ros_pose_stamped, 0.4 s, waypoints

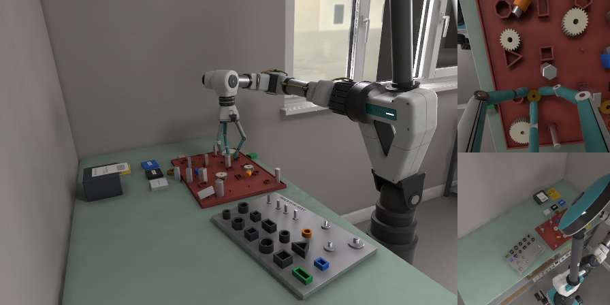R 470 -376 874, 0 1 -100, 85 -53 0, 20, tips 0 -16 199, 15 8 199, -14 8 199. Base. Camera 806 703 1301, -28 -90 -34, -95 31 -5
pose: {position: {x: 0.4695, y: -0.3759, z: 0.8738}, orientation: {x: -0.875, y: -0.485, z: -0.001, w: 0.003}}
gripper: {position: 0.0196}
thumb: {thumb_x: 0.0000, thumb_y: -0.0160, thumb_z: 0.1989}
index: {index_x: 0.0146, index_y: 0.0081, index_z: 0.1992}
middle: {middle_x: -0.0138, middle_y: 0.0081, middle_z: 0.1990}
base: {forward: 0.0000, left: 0.0000, turn_left: 0.000}

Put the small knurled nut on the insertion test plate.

pose: {position: {x: 0.4583, y: -0.2884, z: 0.9270}, orientation: {x: -0.790, y: -0.613, z: 0.003, w: 0.001}}
gripper: {position: 0.0047}
thumb: {thumb_x: 0.0000, thumb_y: -0.0080, thumb_z: 0.1965}
index: {index_x: 0.0044, index_y: 0.0022, index_z: 0.1954}
middle: {middle_x: -0.0039, middle_y: 0.0017, middle_z: 0.1952}
base: {forward: 0.0001, left: 0.0002, turn_left: 0.000}
